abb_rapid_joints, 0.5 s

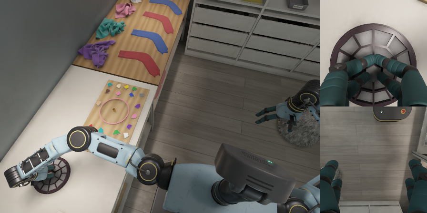R joints 105 52 -72 106 -71 115 150, 412 -213 1090, 0 0 -100, 0 100 0, 112, tips 19 -66 131, 19 66 131, -19 66 131, -19 -66 131. L joints 114 77 92 62 -94 -77 -29, -33 747 822, 24 9 -97, 37 -93 1, 0, tips 19 6 127, 19 -3 126, -19 -14 131, -19 14 131. Torso joints 629. Base. Camera -54 178 1791, 49 12 -86, 28 -96 2
T_ROB_R: MoveAbsJ [104.8,51.9,-72.2,106.4,-71.4,115.0,150.1], vmax, fine, tool0;
T_ROB_R: g_MoveTo 111.7;
T_ROB_R: Set_thumb [18.6,-65.8,131.2];
T_ROB_R: Set_index [18.6,65.7,131.2];
T_ROB_R: Set_middle [-18.6,65.7,131.2];
T_ROB_R: Set_ring [-18.6,-65.7,131.2];
T_ROB_L: MoveAbsJ [114.4,76.9,92.0,62.5,-93.9,-77.1,-28.6], vmax, fine, tool0;
T_ROB_L: g_MoveTo 0.0;
T_ROB_L: Set_thumb [18.6,6.1,127.0];
T_ROB_L: Set_index [18.6,-3.2,126.2];
T_ROB_L: Set_middle [-18.6,-13.7,130.6];
T_ROB_L: Set_ring [-18.6,13.8,130.7];
Set_torso [629.2];
Set_base [0.0,0.0,0.0];

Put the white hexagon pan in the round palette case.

T_ROB_R: MoveAbsJ [104.8,51.9,-72.2,106.3,-71.4,115.1,150.0], vmax, fine, tool0;
T_ROB_L: MoveAbsJ [114.3,76.5,91.0,63.1,-93.1,-78.3,-28.8], vmax, fine, tool0;
T_ROB_L: Set_thumb [18.6,-15.7,113.1];
T_ROB_L: Set_index [18.6,27.7,100.8];
T_ROB_L: Set_middle [-18.6,29.9,96.6];
T_ROB_L: Set_ring [-18.6,-29.6,97.5];
